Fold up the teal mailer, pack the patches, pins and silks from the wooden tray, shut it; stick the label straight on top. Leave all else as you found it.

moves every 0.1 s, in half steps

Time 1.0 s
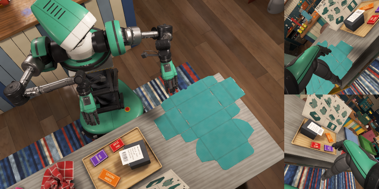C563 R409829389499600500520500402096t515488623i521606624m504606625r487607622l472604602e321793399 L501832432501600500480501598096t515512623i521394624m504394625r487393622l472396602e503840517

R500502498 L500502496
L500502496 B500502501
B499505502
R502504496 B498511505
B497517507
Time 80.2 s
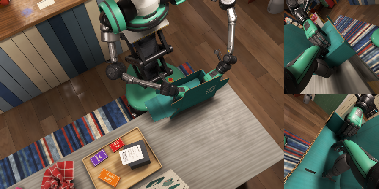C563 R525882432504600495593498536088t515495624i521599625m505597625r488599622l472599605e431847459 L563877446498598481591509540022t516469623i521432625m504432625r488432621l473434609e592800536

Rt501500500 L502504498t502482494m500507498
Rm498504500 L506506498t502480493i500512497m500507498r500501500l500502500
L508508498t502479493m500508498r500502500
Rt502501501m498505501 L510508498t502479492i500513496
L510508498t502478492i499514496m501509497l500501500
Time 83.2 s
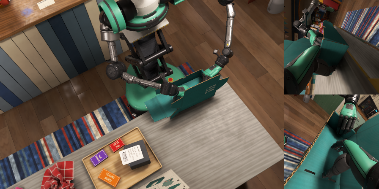C563 R526882432504600493593499536092t514494624i521599625m503602625r488599622l472599605e432847459 L565878448499582442594521528007t514465624i521442625m504442625r488438621l472440609e596810553

hold
Rm502494501 L504536494
L504542494
Rt504504501
Rm501495501 L504542494
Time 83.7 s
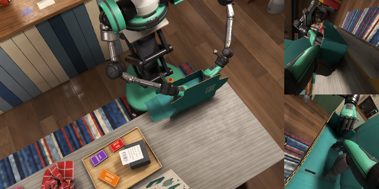C563 R525882432504600493593499536090t514494624i521599625m504600625r488599622l472599605e432847459 L565878448499582443593521529007t514465624i521442624m504442625r488438621l473439609e596810552

Rm501495501
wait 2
Rm501494501 L504522492498500498500t501496499
Rt505504500 L502504490t500499500
L500494492t500501500i500499500m500499500r500499500l500499500
L498484500t500501500i500498500m500498500r500498500l500498500
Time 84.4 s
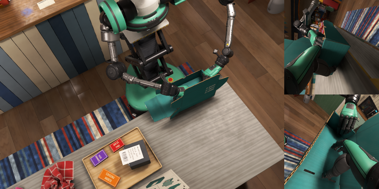C563 R526882432504600494593498537091t516493623i521599625m506599625r488599622l472599605e432847459 L565876447500582442594520529010t515467624i521442624m504442625r488438621l472439609e596809553

Rt504506501 L496476510t499501500i500497500m500497500r500497500l500497500
Rm499495502 L496468516t500502499i500497500m500497500r500497500l500497500
Rt503506502 L494456522500500500500t500506499i500493500m500492500r500493500l500492500
Rt503506502m499494502 L494444526t500512500i500487501m500487500r500489500l500489500
Rt503507502 L494438530t501511501l500489500
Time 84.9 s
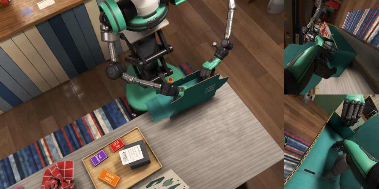C563 R526882432505600494593498537091t515493624i521599625m505599626r488599622l472599605e432847459 L563864454500581441594520529030t514475624i521431625m504430625r488427621l472428609e598803560

Rm498495501 L498440528504498504500r500496500
L520456516514486516500m500497500
L546472498524472532500t500501500i500499500
Rt504507502 L566484488530464540500
L568488484530462542500
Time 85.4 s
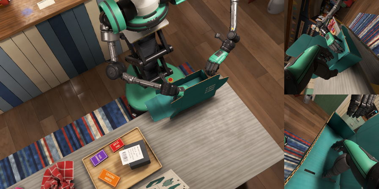C563 R526882432504600494593498537091t515494624i521599625m504599625r488599622l472599605e432847459 L569854458493587452583532546039t515480625i521426625m504426625r488426621l472424609e598798567

L566488482528462542500
L564488480528462542500
Rt504508501 L564488478528464542500
L562492472526464544500e500488492
L558494466526464544500e500492486
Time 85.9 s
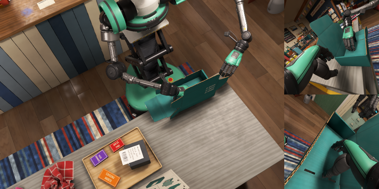C563 R526882432504600494593498537091t515494624i521599625m504599625r488599622l472599605e432847459 L585850454469590468545543579039t515480625i521426625m504426625r488426621l472424609e598798563

L556494460526462544500e498492486
L552496454526464546500
L548496450524464546500
Rt503508502 L540502446522466546500
L534502442522466546500
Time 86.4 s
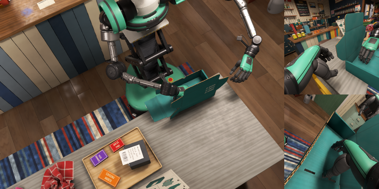C563 R526882432504600494593498537090t515494624i521599625m504599625r488599622l472599605e432847459 L594847444443577473502535594039t515480625i521426625m504426625r488426621l472424609e597798552

Rt503509502 L528504440520466548500
Rm498495501 L522506440520468550500
L510510442520470552500
L496510444518472552500
L480512454516476544500
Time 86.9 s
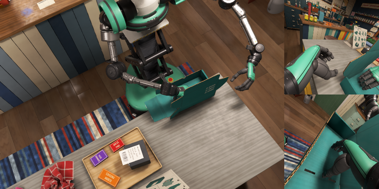C563 R526882432504600494593498537090t515494624i521599625m504599625r488599622l472599605e432847459 L595846431421551466467511594039t515480625i521426625m504426625r488426621l472424609e593803540

Rt504509501 L468512466512482536500
L464512484510490526500
L464512500508494520500
L468510516506500514500
Rt504510502 L468510528504502510500
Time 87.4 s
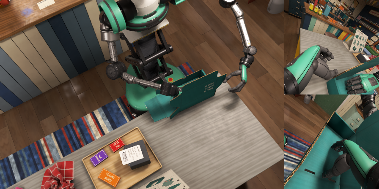C563 R526882432504600494593498537091t515494624i521599625m504599625r488599622l472599605e432847459 L585846432415537464460498592039t514480624i521426625m504426625r488426621l472424609e594803543

L468510532
L464510528500498500500t501501500
L456508516498496498500t501502500
L450504502t501504500
Rt504511502 L444502484500498500500t501505500
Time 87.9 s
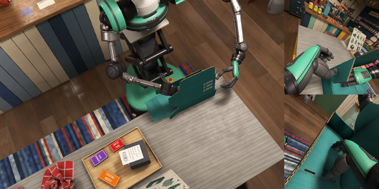C563 R526882432504600494593498537091t515494624i521599625m504599625r488599622l472599605e432847459 L575846437415537462458498591036t513477623i521426625m504426625r488426621l472424609e597802552

Rm499495501 L440502472t502507501
L438502466
L442504466t503506501
Rt504511502 L462506474
Rt504511502 L486508484t503501500
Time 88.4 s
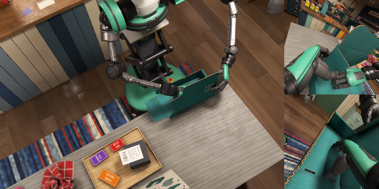C563 R526882432504600494593499537090t515494624i521599625m504600625r488599622l472599605e432847459 L562846432415537462458498591044t515485624i521426625m504426625r488426621l472424609e596802549

Rm499494501 Lt502499500
Rt504511502 Lt502498500
Lt501497500
L502506490t499500500i500505500m500504500r500504500l500505500
L500506488t499500500
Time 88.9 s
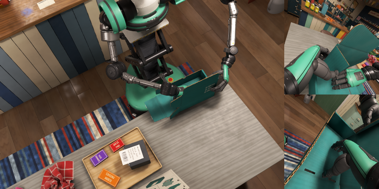C563 R526882432504600494593499537090t515494624i521599625m504600625r488599622l472599605e432847459 L562846432415537462458498591041t516484624i521429625m504428625r488428621l472426609e596802548

L498506486i500505500m500504500r500504500l500505500
L498508484i500505500m500504500r500504500l500505500
L498508482i500505500m500504500r500504500l500505500
L498508482i500505500m500504500r500504500l500505500
Rm499493501 L500506484i500505500m500504500r500504500l500505500
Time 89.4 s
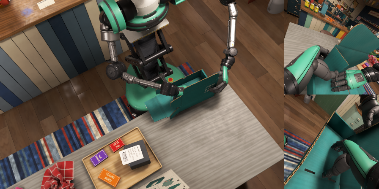C563 R526882432504600494593499537090t515494624i521599625m504600625r488599622l472599605e432847459 L561846429415537462458498591035t515485624i521436626m504434625r488434621l472434609e595803546

L502506484i500505500m500504500r500504500l500505500
L504506486i500506500m500504500r500504500l500505500
L504508486i500506500m500504500r500504500l500505500
L506508486i500502500m500504500r500504500l500505500
L506508486i500500499m500505500r500504500l500505500
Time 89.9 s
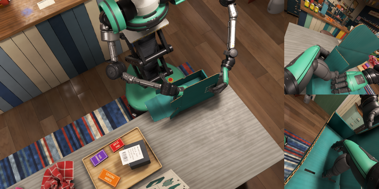C563 R526882432504600494593499537090t515494624i521599625m504599625r488599622l472599605e432847459 L561846428415537462458498591030t515486625i521442626m504440625r488440621l472442609e595803544

L506506486m500505500r500504500l501505500
Lm500505500r500504500l501504500
Rm499493502 Lm500505500r500504500
L504508492t500493500i500499500m500500499r500504500l500501500
Rm500494502 Lt501479497i499506498m500503498
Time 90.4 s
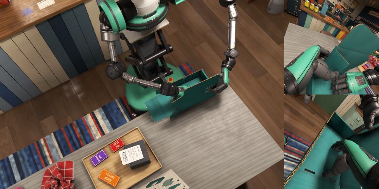C563 R525882432504600494593498537090t515495624i521599625m504599626r488599622l472599605e432847459 L562846427415537462458498591027t515484625i521441625m504444625r488445622l472446609e594803544

Lt502465491i499513495m500506496r500503499
Rm500494501 Lt504460486i499518493m501509496r501505498
Lt503474490m501510495r501507497
Lt502475490i499517493m501513495l501502499
Lt502481493i499513495m500510496r501505498
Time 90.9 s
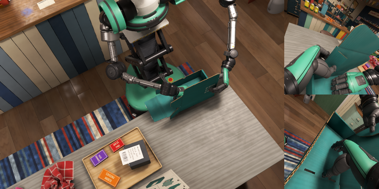C563 R526882432504600494593498537090t515494624i521599625m504599626r488599622l472599605e431847459 L562846427415537462458498591003t516467622i521448624m505448624r488448621l473447609e594803543

Rt503511502 L502506496t501493498i500504499m500503499r500501500l500501500
L502506498t500499499i500498499m500498499r500498500l499498501
L500506500t500500499i500497499m500497499r500497500l499497501
Rm499495501 L500506500t500500499i500497499m500497499r500497500
Rt503510502 L502506500t500501500i500497501m500497500r500497500l500496500
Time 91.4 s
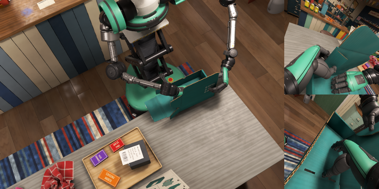C563 R526882432504600494593498537090t515495625i521599625m504599626r488599622l472599605e431847459 L561846428415537462458498591010t516469622i521444623m504444624r488444621l472444610e595803544

L504506502t500505500i500492501m500492500r500493500l500492500
Rm500495500 L506506504t500514501i500482501m500486500r500485500l501480499
Rt502510502 L510506504t500523502i500477501m500481501r500479500l501475499
L516506506t500523501i500483501m500483501r500487500l501482499
Rm500496501 L522506508t500518500r500489500
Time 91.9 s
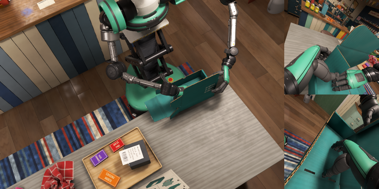C563 R526882432504600494593499537090t515494625i521599625m504599625r488599622l472599605e432847459 L563846431415537462458498591058t515494624i521420625m504422625r488423622l473418609e595803547

Rt502509501 L530506514t500511499r500495500
L540506518t500505499l499499500
L556508526t500495500
L568506532t500491501
L574502542502502498500t500490501
